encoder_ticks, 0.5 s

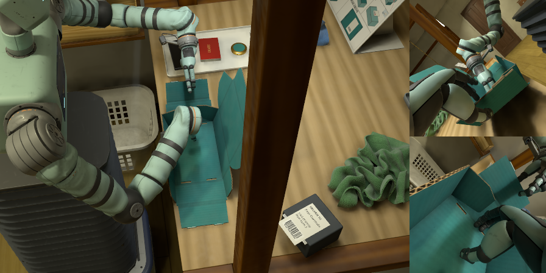R joints 33 12 -39 94 64 -82 -12, 426 40 816, 17 0 -99, 14 99 2, 46, tips 13 11 104, 18 68 105, 3 70 105. L joints 28 45 -22 95 131 -83 -45, 432 158 902, 0 -43 -90, 0 90 -43, 41, tips 13 -17 105, 17 -87 105, 4 -55 105. Torso joints 274. Base. Camera 309 -953 2082, 9 60 -79, 99 -17 -1
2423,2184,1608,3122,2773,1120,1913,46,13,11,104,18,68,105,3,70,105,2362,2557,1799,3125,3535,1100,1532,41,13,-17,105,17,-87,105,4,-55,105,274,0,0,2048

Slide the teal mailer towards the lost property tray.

2416,2181,1606,3107,2765,1139,1897,31,19,20,104,19,68,105,3,70,105,2364,2557,1799,3122,3537,1099,1532,32,12,-21,105,17,-87,105,4,-46,105,274,0,0,2048
